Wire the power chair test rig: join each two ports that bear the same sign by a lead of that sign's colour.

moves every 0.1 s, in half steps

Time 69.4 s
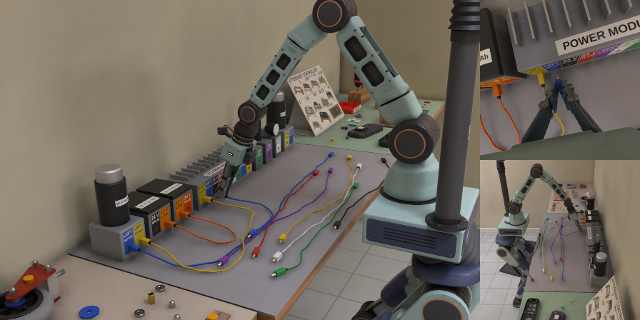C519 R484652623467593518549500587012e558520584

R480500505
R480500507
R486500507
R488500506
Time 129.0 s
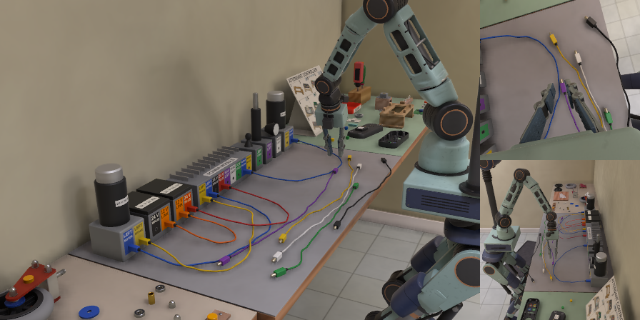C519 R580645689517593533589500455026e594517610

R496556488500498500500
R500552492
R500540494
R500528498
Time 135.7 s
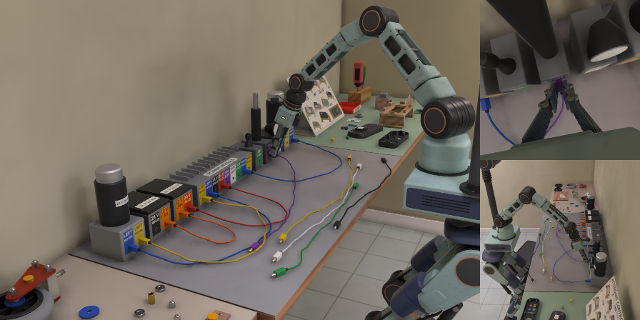C519 R529652718468593518549500587012e604533660

hold
R494502504
R500502500502500502500
hold
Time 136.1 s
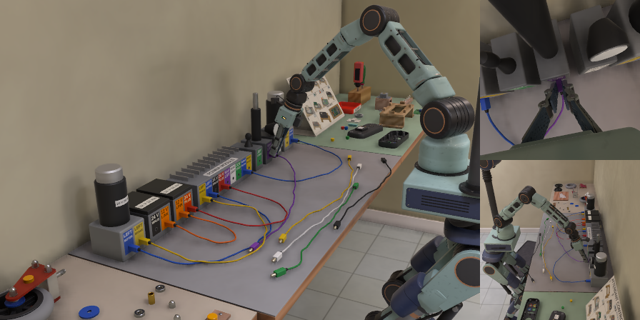C519 R529652718467593518548500588012e605533660

R500500500
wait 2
R500500500500502500513
hold
R500502502
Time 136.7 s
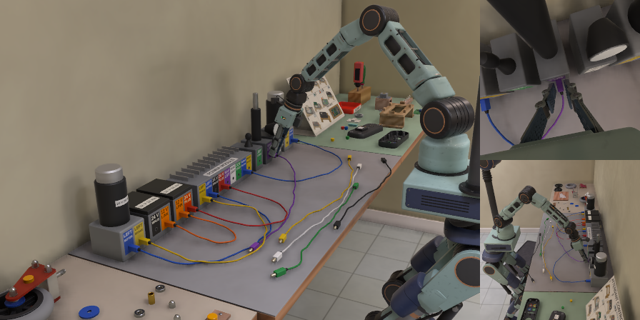C519 R529652718467593519549500587026e604533659

hold
R500500500
hold
R502484494500494498500
R507460486500486498500
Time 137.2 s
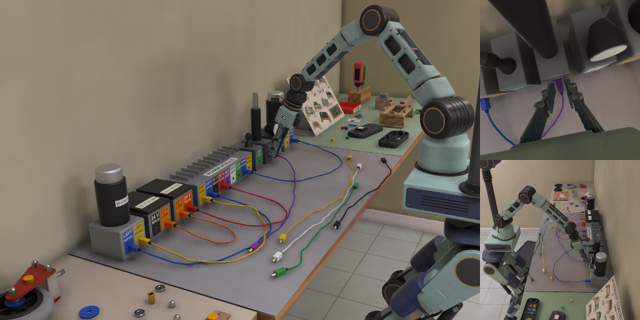C519 R529651717467593518548500588025e605532659

R507446462500478500500
R499452430500472500500
R486472404500470500500
R480490393498470500500
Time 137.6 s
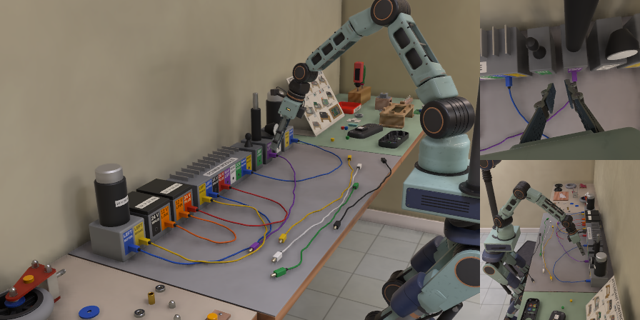C519 R529641704464593512530499595025e611525654

R476500393498470500500
R474502395500472500500
R474502391500472500500
R476502393498472500500
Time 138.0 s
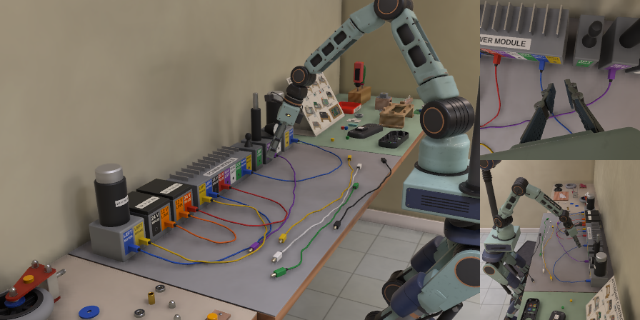C519 R523641680463593504509499600025e611521648

R476502391498472498500
R474502391498472498500
R474502391498472500500
R476504395498472500500e488500488
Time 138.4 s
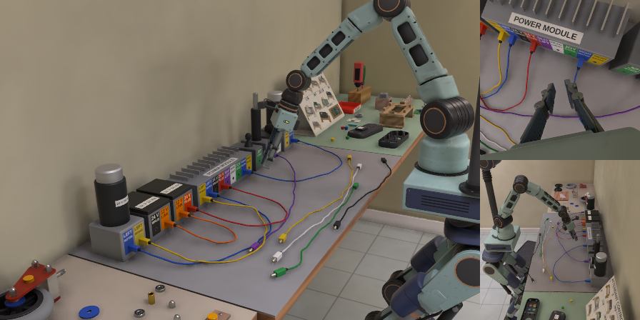C519 R518641657463593496488500599025e609519643

R476502393500472500500e484500489
R474502391500472500500e477502485
R474502391498472500500
R474504391498472500500
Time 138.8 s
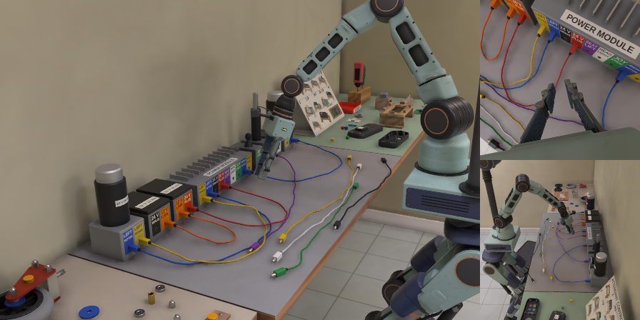C519 R513642633465593488467500594025e604520640

R474502395500474500500
R474500393500472500500
R474500391498472500500
R476502393498472500500
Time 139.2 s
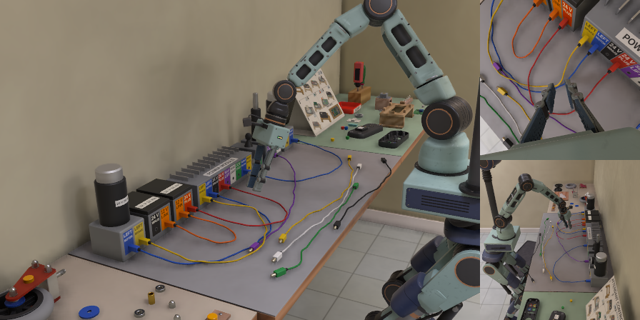C519 R507642610469593481448500586025e596522635

R476502393500472502500
R476502393500472502500
R474502393498474500500
R474502395498474500500
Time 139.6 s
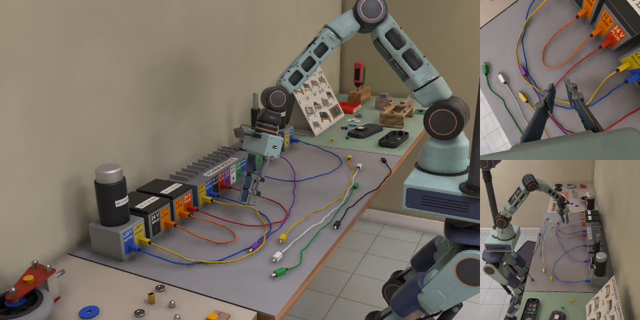C519 R502643586473593475432500573025e587526629

R474502395500474500500
R476500397500474502500
R478500409498476502500
R483500429498482500500
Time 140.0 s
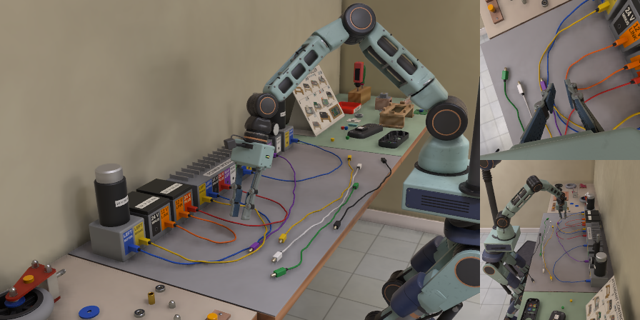C519 R497643564478593470419500559025e577532622

R488502454500488500500
R495500480
hold
hold
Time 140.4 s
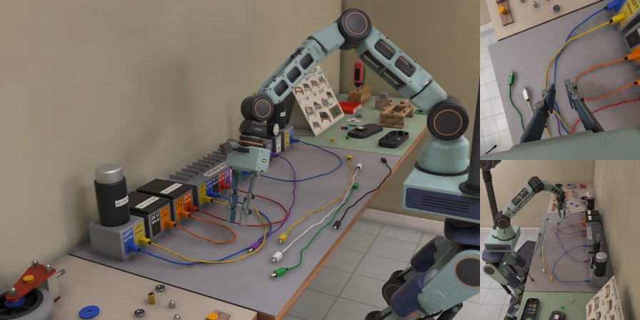C519 R495643558480593469416500554025e575534619

hold
R524500495
R548500490
R556500490
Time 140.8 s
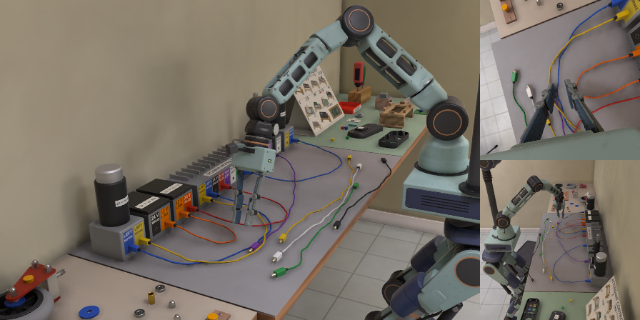C519 R500643557480593469416500554025e577531619

R546500492
R526500495
hold
hold
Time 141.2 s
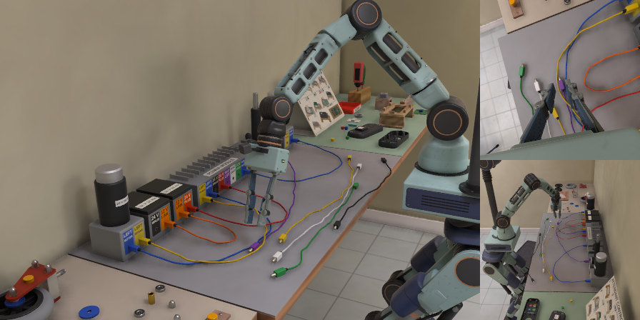C519 R507643556480593469416500554025e581528618

hold
R502524500500498500492
R502546500500496500500
R500556500
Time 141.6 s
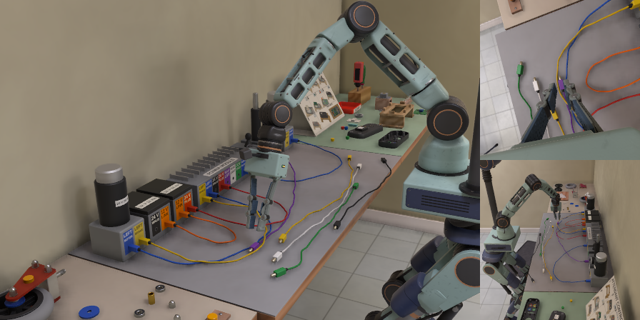C519 R507648556480593468415500553017e578530618

R500554500500498500500
R500542500
R500530500
R500514500
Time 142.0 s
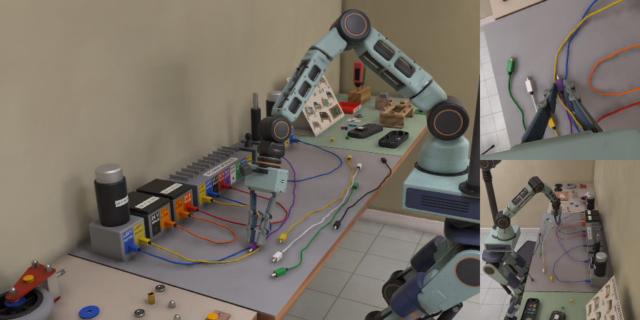C519 R507658556481593468415500552017e574535618

hold
hold
hold
R500500500500500500483
hold
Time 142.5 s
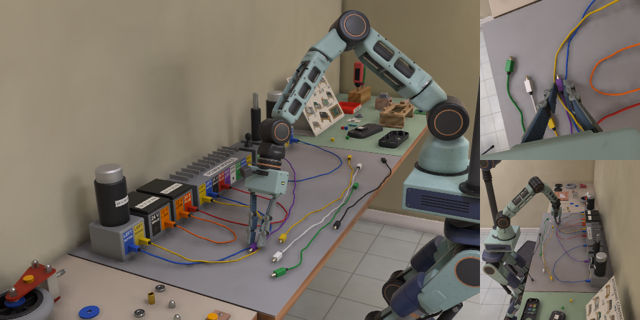C519 R507658556481593468415500552017e574535617

hold
hold
hold
hold
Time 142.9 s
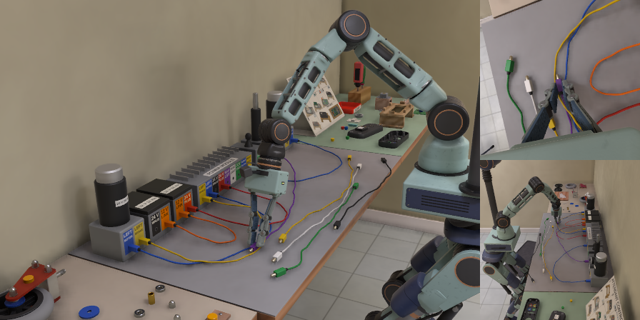C519 R507658556481593468415500552013e574535618

hold
hold
hold
hold
R500474502500510500500
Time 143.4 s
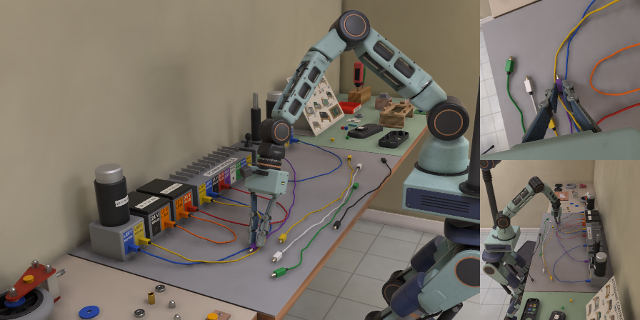C519 R507658556481593468415500553012e574535618

R500450508500520500500
R501444524500528500500
R500456544500534500500
R496470562500536500500
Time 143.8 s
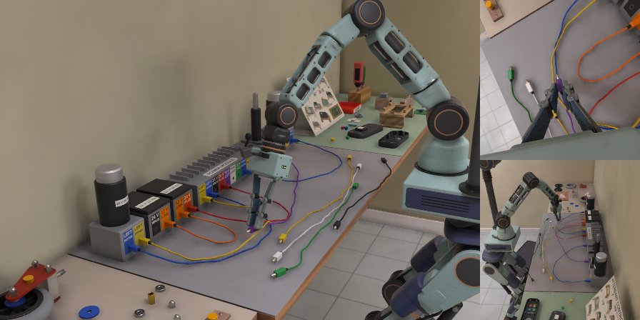C519 R507647563473593474429500571012e582526615

R497482576500538500500
R495494584500538498500
R495496586500538500500
R495496588500538500500
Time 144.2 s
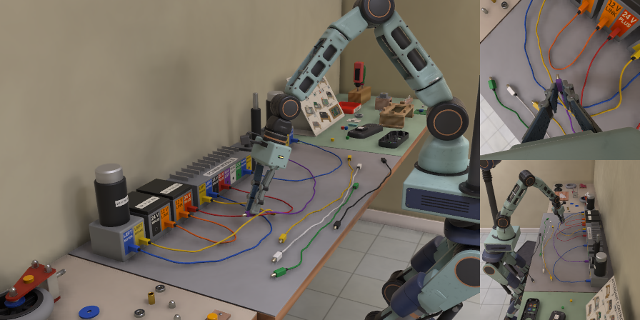C519 R506645581467593481452501588012e589521616

R495496586502536500500
R493496588502536498500
R495498586500538500500
R495496588500538500500
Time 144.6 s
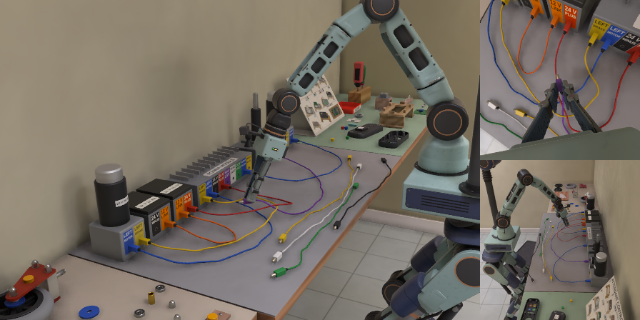C519 R505645600463593491479501598012e592519616

R495496588502538500500
R493498588502538500500
R495498584502536500500
R495496584500536500500
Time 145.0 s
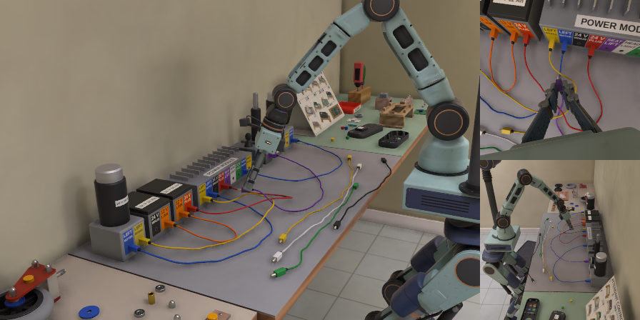C519 R503644619463593502507500600012e593518615

R493496586500538500500
R493500586502538500500
R491504584502536500500
R485516581502536500500
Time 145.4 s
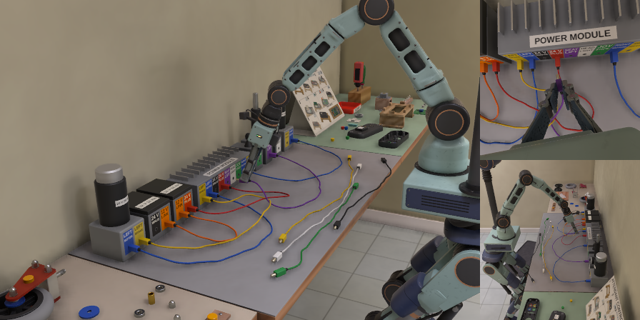C519 R501644638465593513534500594012e591520616

R479528569500532500500
R478538545500524500500
R481536525502514500500
R488520510502506502500
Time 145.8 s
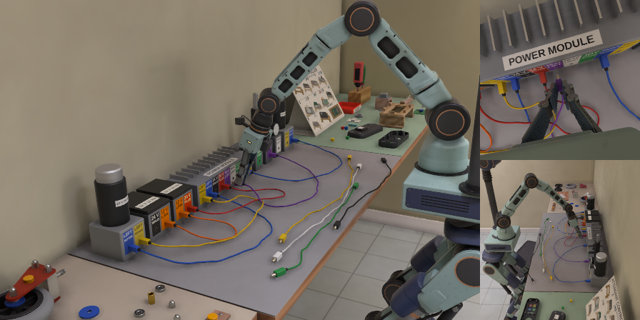C519 R497652646468593518549500587012e582526616

hold
R500500500
hold
hold
hold
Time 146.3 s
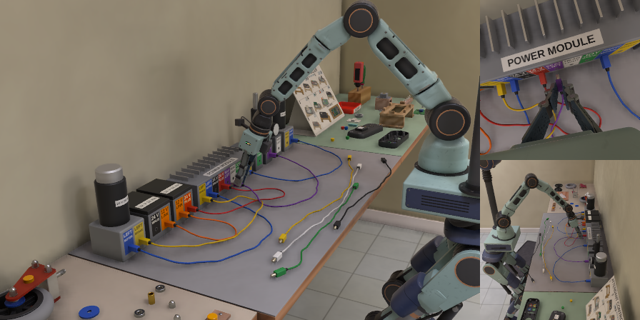C519 R497652647467593518549500587012e581527615

R492498506
R484498511
R484500511
R488500508
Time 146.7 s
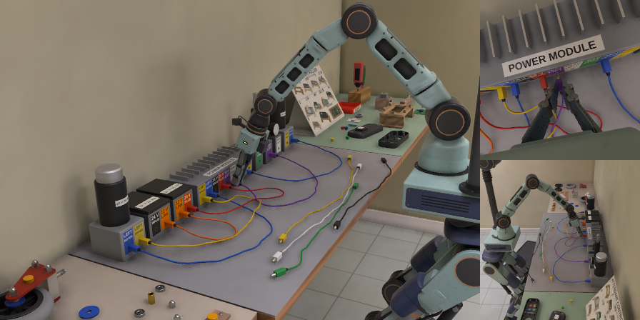C519 R494652648468593518549500587012e580528617

R488500508
R490500506
R490498504
R490498504
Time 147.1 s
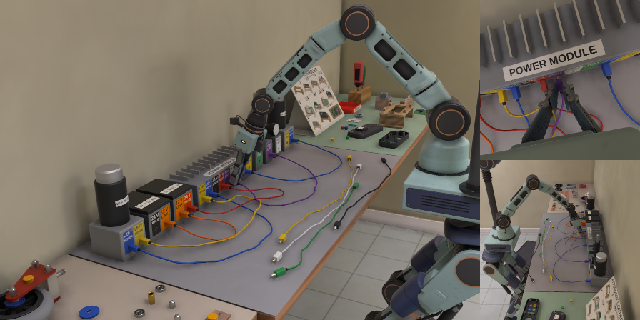C519 R493652649468593518549500587012e579529618

R494500504502500502500
R494500504
R494502502
R496502502500500502500
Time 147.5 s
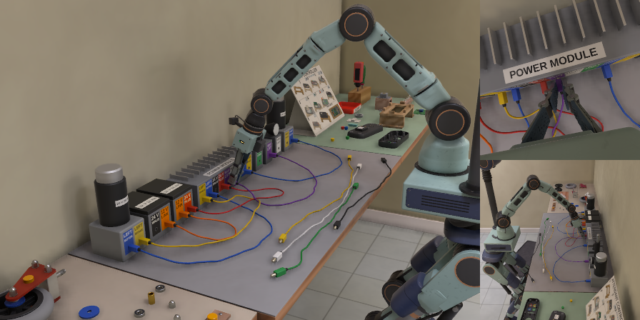C519 R492652650468593519549500587012e579530617

hold
R496500502
hold
R492500504
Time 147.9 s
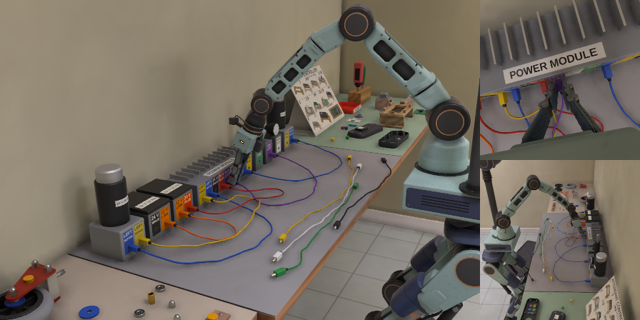C519 R492652650467593518549500587012e579529618

R488500506
R486502509
R488502508502500504500
R486502509502500504500
